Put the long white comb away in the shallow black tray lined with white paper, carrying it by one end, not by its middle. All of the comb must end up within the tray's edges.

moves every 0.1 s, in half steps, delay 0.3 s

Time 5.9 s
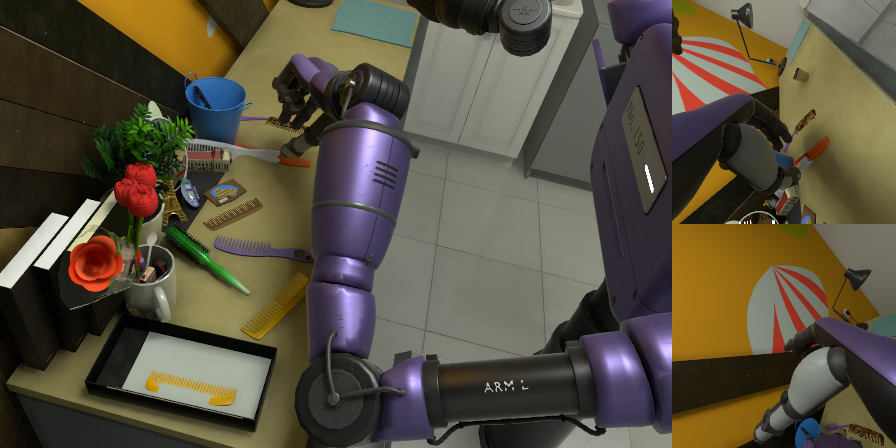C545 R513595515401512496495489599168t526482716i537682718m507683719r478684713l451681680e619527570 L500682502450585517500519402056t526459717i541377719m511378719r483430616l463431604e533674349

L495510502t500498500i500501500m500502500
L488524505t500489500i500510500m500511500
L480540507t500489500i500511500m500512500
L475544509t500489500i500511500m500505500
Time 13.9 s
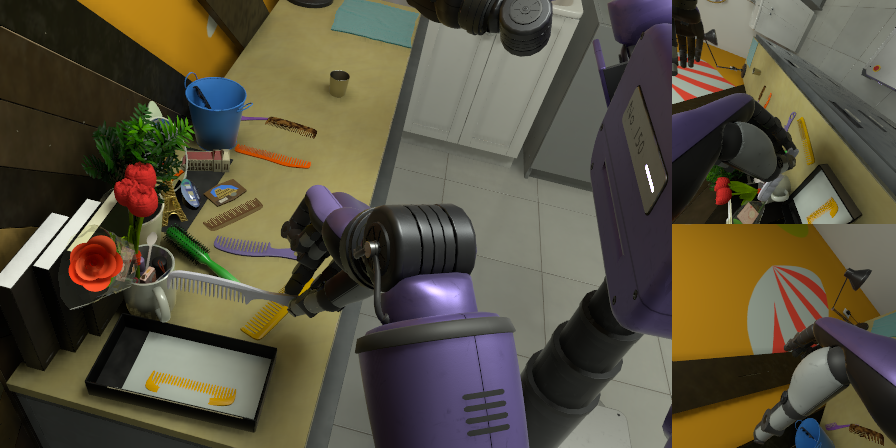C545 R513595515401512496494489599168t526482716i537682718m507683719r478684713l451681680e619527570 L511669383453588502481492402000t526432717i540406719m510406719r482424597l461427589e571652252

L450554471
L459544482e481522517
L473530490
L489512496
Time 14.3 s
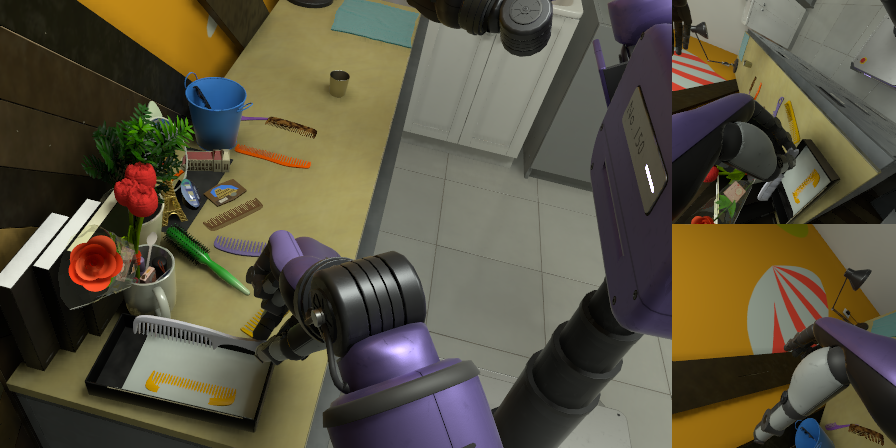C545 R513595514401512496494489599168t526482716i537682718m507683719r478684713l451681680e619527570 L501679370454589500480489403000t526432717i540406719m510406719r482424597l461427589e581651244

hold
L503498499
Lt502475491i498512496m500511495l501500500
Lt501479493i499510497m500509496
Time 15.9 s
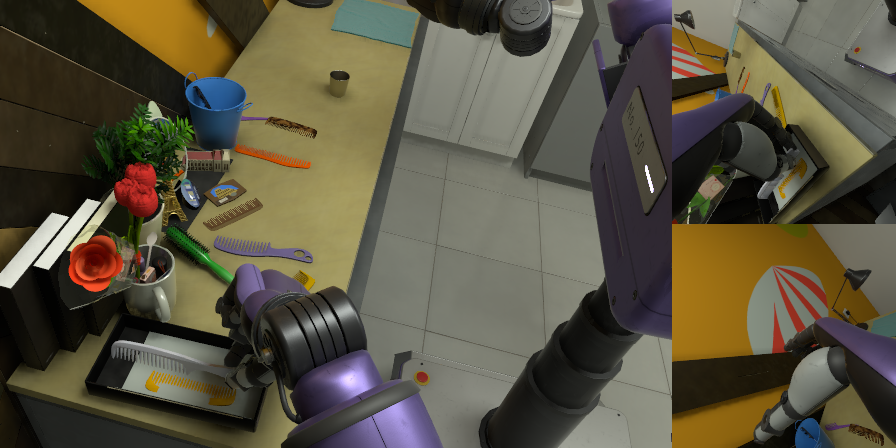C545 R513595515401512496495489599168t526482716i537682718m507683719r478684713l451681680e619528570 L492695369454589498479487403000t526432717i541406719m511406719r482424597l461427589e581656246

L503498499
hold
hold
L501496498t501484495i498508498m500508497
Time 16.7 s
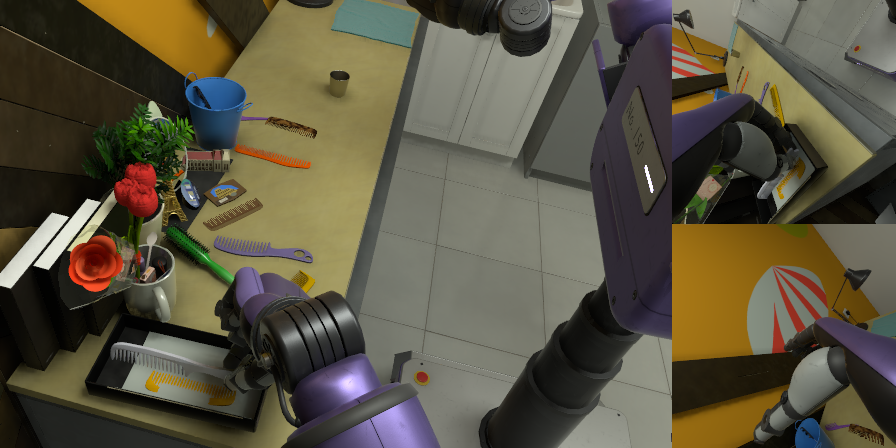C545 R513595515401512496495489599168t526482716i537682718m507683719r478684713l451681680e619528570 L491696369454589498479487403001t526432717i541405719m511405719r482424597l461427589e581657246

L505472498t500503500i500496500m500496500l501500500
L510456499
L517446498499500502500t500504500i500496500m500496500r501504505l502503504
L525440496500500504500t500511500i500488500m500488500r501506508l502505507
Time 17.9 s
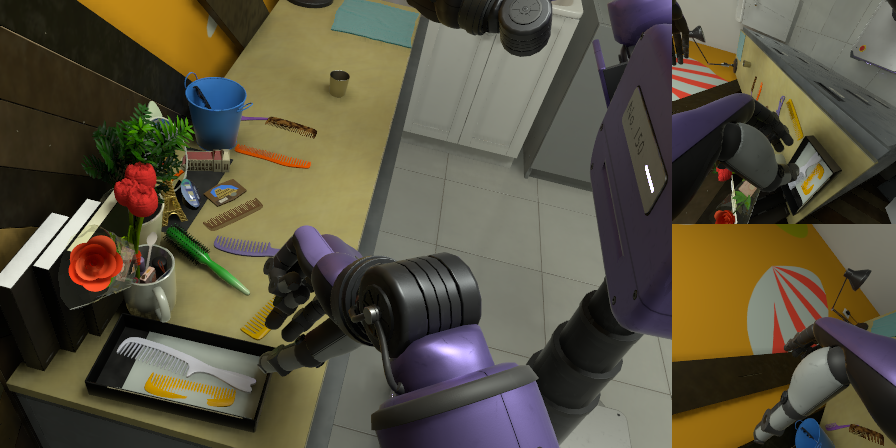C545 R513595515401512496495489599168t526482716i537682718m507683719r478684713l451681680e619528570 L506670367444583499481485403041t526452717i541385719m511384719r483429609l462431598e588645239

L504496497l501500503
Ll501501502
hold
hold
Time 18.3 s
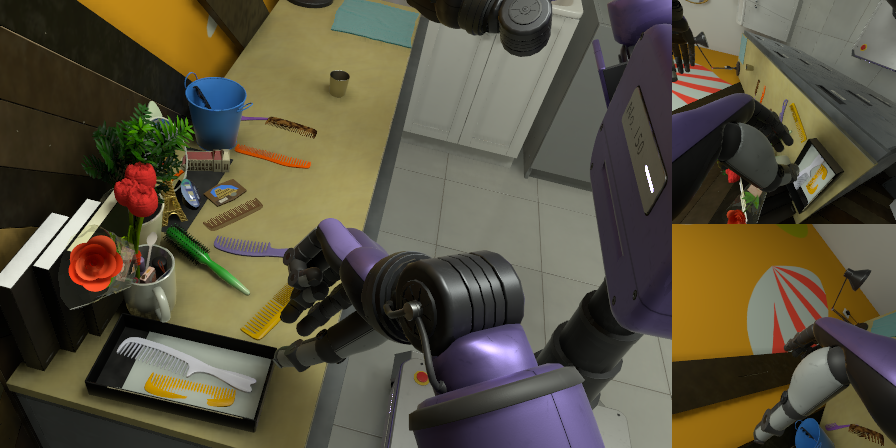C545 R513595515401512496495489599168t526482716i537682718m507683719r478684713l451681680e619528570 L510665366441581499481485403042t526452717i541385719m511384719r483429614l462431603e593640236

hold
hold
hold
hold
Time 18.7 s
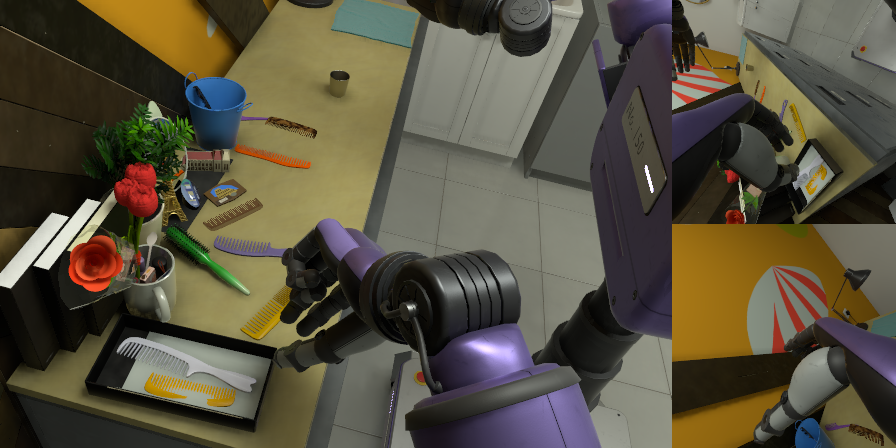C545 R513595515401512496495489599168t526482716i537682718m507683719r478684713l451681680e619528570 L510665366442581500481486403042t526452717i541385719m511384719r483429615l463432604e593640236

hold
hold
hold
hold
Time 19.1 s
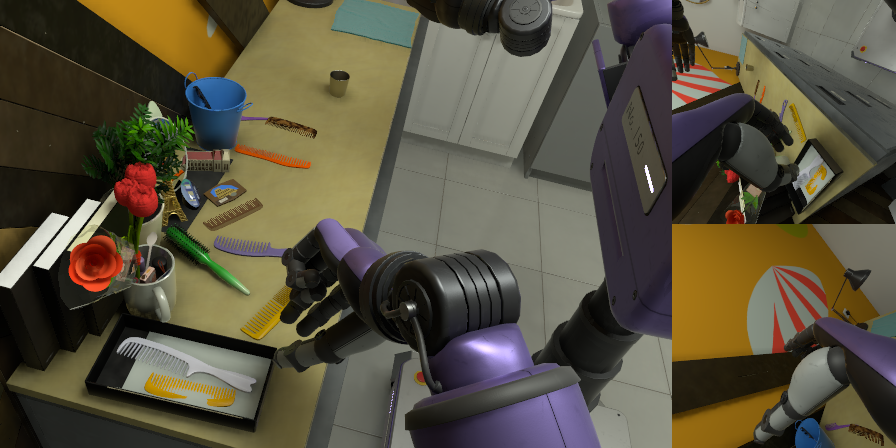C545 R513595515401512496495489599168t526482716i537682718m507683719r478684713l451681680e619528570 L510665366442581499481486403042t526452717i541385719m511384719r483429615l463432604e592640236

hold
hold
hold
hold
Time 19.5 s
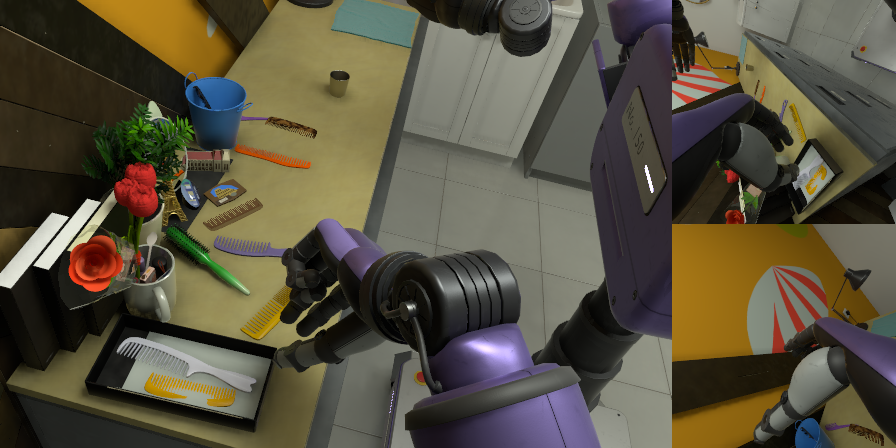C545 R513595515401512496495489599168t526482716i537682718m507683719r478684713l451681680e619528570 L510665366442581499481486403042t526452717i541385719m511384719r483429615l463432604e592640236

done
